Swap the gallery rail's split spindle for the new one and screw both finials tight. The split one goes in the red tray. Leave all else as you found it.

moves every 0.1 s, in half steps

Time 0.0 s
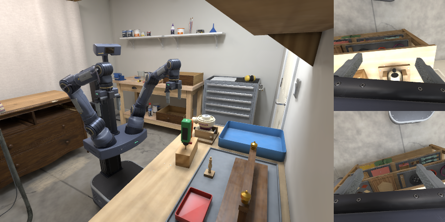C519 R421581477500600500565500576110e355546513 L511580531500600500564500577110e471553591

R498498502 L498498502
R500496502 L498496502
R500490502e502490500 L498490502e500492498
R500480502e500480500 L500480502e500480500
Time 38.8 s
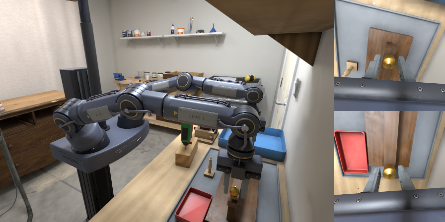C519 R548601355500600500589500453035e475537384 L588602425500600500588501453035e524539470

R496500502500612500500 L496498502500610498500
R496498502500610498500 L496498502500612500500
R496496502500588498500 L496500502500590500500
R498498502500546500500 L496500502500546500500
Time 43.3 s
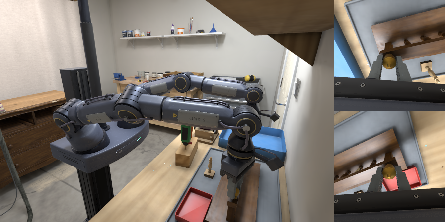C519 R548601355500600501426500432025e474538380 L588601424500600500426500433025e521537466

hold
R496498500500500498510 L496498504500500500510
hold
hold
R496498502500502500500
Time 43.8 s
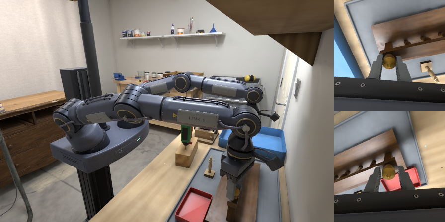C519 R548601354500600500427500432035e473538379 L588601424500600500426500432025e521537466

R498498504
hold
R498500502500524498500 L496500500500526500500
R496498502500566500500 L496498500500568500500
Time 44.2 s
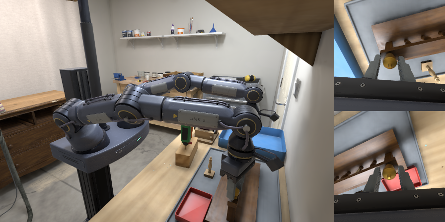C519 R549601355500600500426500433035e474538380 L588601425500600500426500433035e521537466

R496498500500600500500 L496498502500600500500
R496500502500612500500 L496498504500610500500
R496498502500612500500 L496500504500610500500
R496498502500612500500e502510500 L496498502500612500500
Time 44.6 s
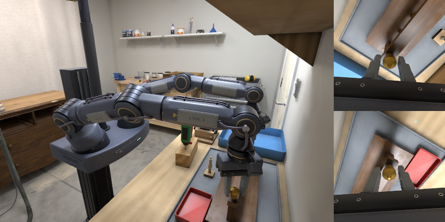C519 R549601354500600500400500504035e474538380 L588601425500600500400500504035e521537467

R496498504500612500500 L496498502500614500500
R496500502500612500500 L496498502500612498500
R496498502502612500500 L496498502500612498500
R496500502502614500500 L496498502500614500500
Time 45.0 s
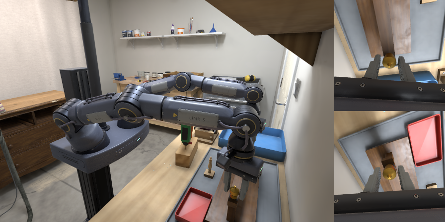C519 R549601354500600500426500568035e474538380 L588601425500600500426500568035e522537468

R496498502500612500500 L496500502500612500500
R496500502500612500500 L496500502500612500500
R496498502500612500500 L494498502500612500500
R496498502500612500500 L496498502502612500500
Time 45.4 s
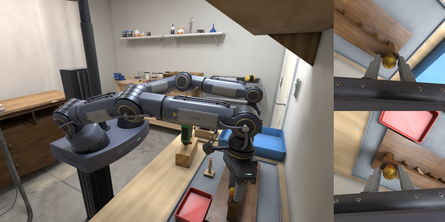C519 R549601354500600500507500600035e474537381 L588601424500600500507500600035e522537468

R496498502500612500500 L496498502500612500500
R496498502502612500500 L496500504500612500500
R496498502502610500500 L496498504500610500500
R496500504500610500500 L496498502500610500500
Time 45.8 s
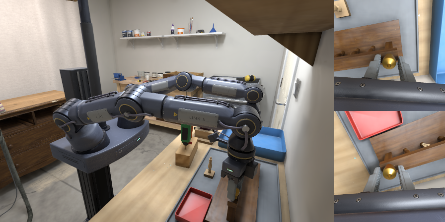C519 R549601354500600501576500565035e475538382 L588601425500600500576500565035e523538469

R496500502500612500500 L496498502500612500500
R496498502500610500500 L496500502500610498500
R496498500500612500500 L496498502500612498500
R496498502500610500500 L496498502500610500500
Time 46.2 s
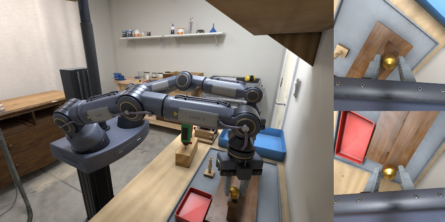C519 R549601355500600500600500491035e475537383 L588601425500600500600500491035e523537470

R496500502500612498500 L498498502500610500500
R496500502500612498500 L496500502500612500500
R496498502500612500500 L496498502500614500500
R496498502502612500500 L496498502500612500500
